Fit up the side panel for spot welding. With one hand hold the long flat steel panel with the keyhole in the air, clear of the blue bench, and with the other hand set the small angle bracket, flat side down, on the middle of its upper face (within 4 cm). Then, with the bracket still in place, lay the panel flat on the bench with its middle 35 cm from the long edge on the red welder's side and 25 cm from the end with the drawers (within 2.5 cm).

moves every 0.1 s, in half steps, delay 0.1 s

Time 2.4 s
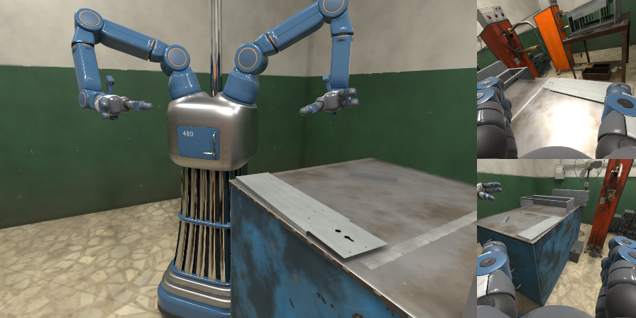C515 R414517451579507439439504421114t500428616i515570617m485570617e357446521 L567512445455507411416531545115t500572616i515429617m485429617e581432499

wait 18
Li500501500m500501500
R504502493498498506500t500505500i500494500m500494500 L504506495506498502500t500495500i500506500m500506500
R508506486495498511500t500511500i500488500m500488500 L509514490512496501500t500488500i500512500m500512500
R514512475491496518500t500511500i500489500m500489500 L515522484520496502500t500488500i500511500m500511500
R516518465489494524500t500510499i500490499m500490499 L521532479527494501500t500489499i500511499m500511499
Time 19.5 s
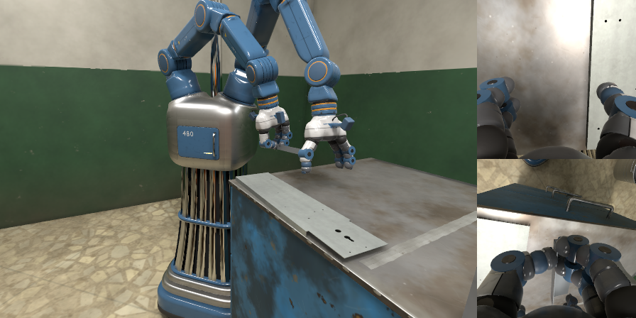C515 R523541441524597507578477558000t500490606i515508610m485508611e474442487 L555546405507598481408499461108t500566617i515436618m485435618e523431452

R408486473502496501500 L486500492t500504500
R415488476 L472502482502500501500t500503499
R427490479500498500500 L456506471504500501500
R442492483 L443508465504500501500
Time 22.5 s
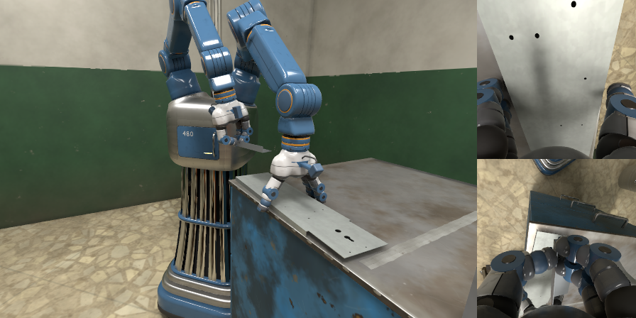C515 R498538434524597508576476560000t500490606i515508610m485508611e457436482 L531562386501600500408501461115t500572615i515429617m485429617e506459441

Lt500487500i500512500m500513500
Lt500492500i500513500m500513500
Ri501493496m500490493 Lt500499501i500505502m500505502
Lt500498502i500502502
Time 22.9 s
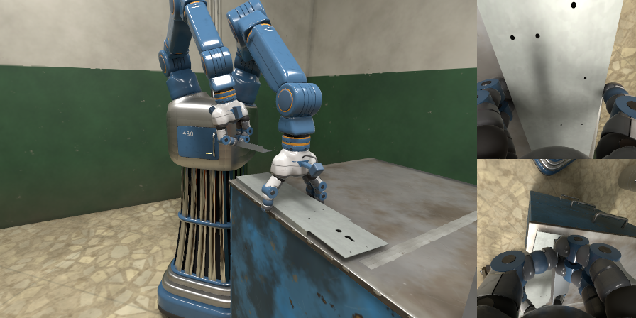C515 R498538434524597508576476560000t500490606i515508610m485508611e457436482 L531561386501600500408501461106t500565615i515436616m485436616e506459441

Lt500494502i500507502m500507502
Lt500490501i500508501m500508501
Li500509501m500509501
Lt500490502i500509502m500510502
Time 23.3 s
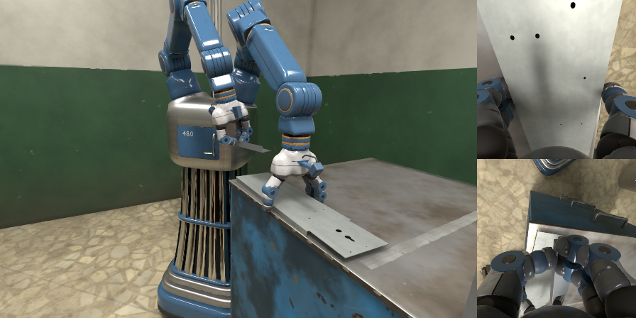C515 R498538434524597508576476560000t500490607i515508610m485508611e457436482 L531561386501600500408501461105t500563616i515436617m485436617e506459441

Lt500491502i500510502
Lt500490502i500511502m500511502
L500506500
L499502502t500489502i500512502m500512502
L499494502
L499484502t500487502i500513502m500513502
L499470504
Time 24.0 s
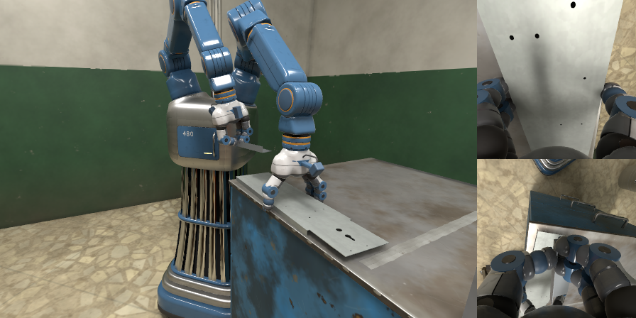C515 R498538433524597508576476560000t500490607i515508610m485508611e457436482 L531560387500600501408500460104t500563616i515437617m485437617e506457442

L498458506t500485502i500513502m500513502
L497446512498498499500
R500500500 L494444519500494500500t500484502i500514503m500514503
R506502493 L489456537500486500500
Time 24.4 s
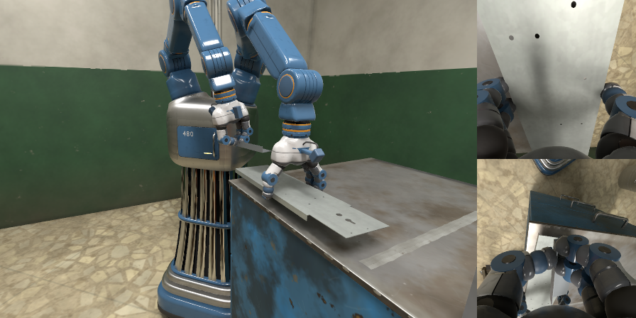C515 R498538433524597508576476560000t500490607i515508610m485508611e457436482 L530550389500600500409500458103t500563616i515437617m485437617e505448444

R513502485 L487472552500480500500t500482502i500516503m500516503
R522504473 L486484554502478501500
R529506463 L486492548502480501500
R532508459 L488496540500484500500t500480502i500517502m500517502e480480513
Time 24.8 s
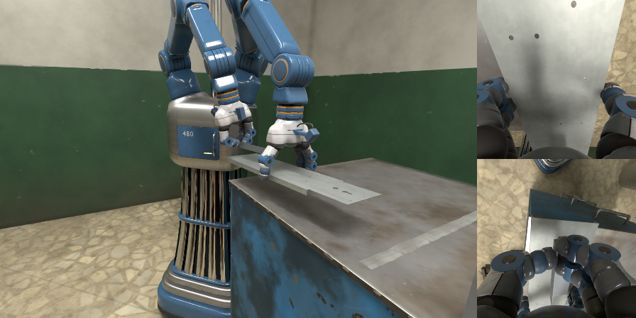C515 R502539429524597508576476560000t500490607i515508610m485508611e460443480 L528546399500600500416500446103t500563616i515437617m485437617e501438449

R530508461 L491494531500486500500e485484510
R523506471 L493494523502490501500t500479502i500518502m500518502
R516504480 L497496518502494501500
R509502490
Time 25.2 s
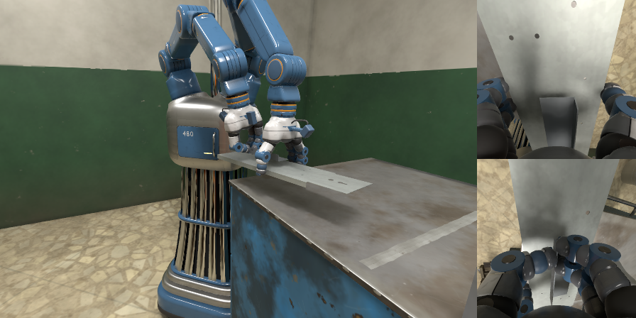C515 R508540421524597508576476560000t500490607i515508610m485508611e464453477 L526546405499600500421499438103t500563616i515437617m485437617e499435451

hold
L498496501
hold
hold
